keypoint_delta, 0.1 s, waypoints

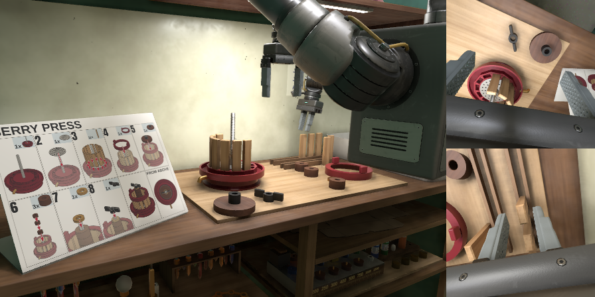R 351 210 1488, -21 97 -11, -47 0 88, 32. L 157 37 934, 0 100 0, -79 0 -62, 110. Base. Camera 1169, 0 20 98, 100 -2 0

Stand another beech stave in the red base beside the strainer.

R501520501498500498499501499 L500500500 B500500499
